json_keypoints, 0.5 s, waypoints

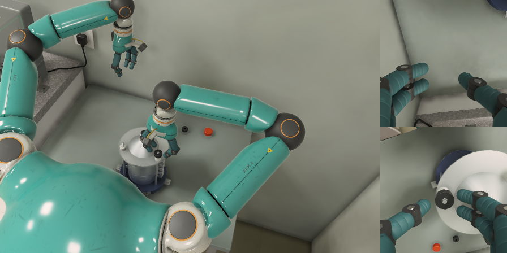R 320 -59 218, 2 4 -100, 14 99 5, 32, tips 0 -25 145, 12 24 147, -12 24 146. L 561 186 264, 0 0 -100, -100 9 0, 37, tips 0 28 146, 12 -27 146, -12 -26 146. Base. Camera -238 -270 999, 65 15 -74, 35 -93 12
{"right": {"points": [318.0, -64.6, 337.9, 316.7, -85.1, 216.8, 324.1, -33.4, 219.3], "thumb": [0.0, -25.2, 145.1], "index": [11.5, 24.4, 146.8], "middle": [-11.5, 24.0, 146.2]}, "left": {"points": [560.7, 185.9, 384.0, 532.1, 188.8, 264.1, 588.9, 183.8, 264.0], "thumb": [0.0, 27.6, 145.5], "index": [11.5, -26.9, 146.4], "middle": [-11.5, -26.3, 146.3]}, "base": [0.0, 0.0, 0.000]}

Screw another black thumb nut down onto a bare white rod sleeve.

{"right": {"points": [320.1, -62.6, 337.3, 343.3, -73.1, 217.1, 300.5, -42.7, 217.7], "thumb": [0.0, -24.8, 145.1], "index": [11.5, 24.1, 146.9], "middle": [-11.5, 24.1, 146.1]}, "left": {"points": [560.6, 185.7, 384.1, 531.9, 188.7, 264.1, 588.9, 183.6, 264.0], "thumb": [0.0, 27.1, 145.6], "index": [11.5, -26.9, 146.1], "middle": [-11.5, -26.7, 146.2]}}
